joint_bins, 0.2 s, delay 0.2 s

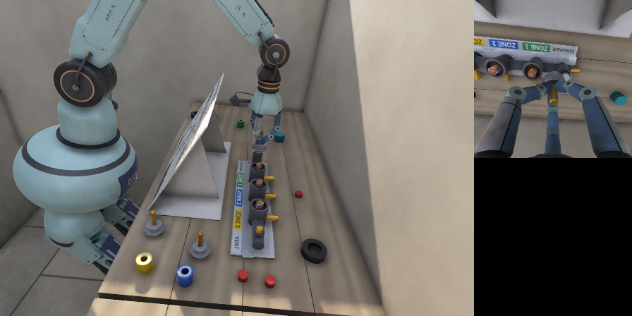R joints -4 17 107 0 47 -61, 445 31 133, 0 1 -100, 42 91 1, 7, tips 0 -10 146, 11 6 146, -10 5 145. Torso joints 234. Base. Camera 370 -713 521, 1 85 -53, 100 4 8

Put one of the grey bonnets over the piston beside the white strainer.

133 130 129 129 125 122 0 128 126 129 130 130 129 126 130 129 128 128 128 128
